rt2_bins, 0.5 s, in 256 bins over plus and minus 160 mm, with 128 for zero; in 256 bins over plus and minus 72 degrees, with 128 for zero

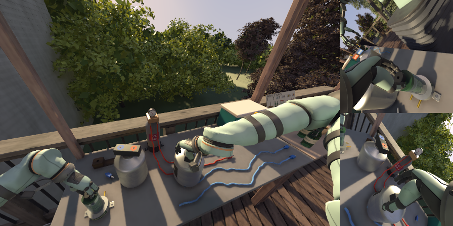R 379 -142 273, 0 0 -100, 93 36 0, 63, tips 12 1 104, 20 77 105, 5 77 106. L 385 246 151, 0 0 -100, 29 96 0, 22, tips 13 -21 104, 20 -56 105, 5 -55 104. Base. Camera 113 -18 666, 83 -19 -53, -21 -98 1

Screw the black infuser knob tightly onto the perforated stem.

0 128 128 128 128 128 128 55 128 128 128 128 128 128 128 128 128 127 127 128 127 128 25 233 128 128 128 128 128 128 128 128 128 128 128 128
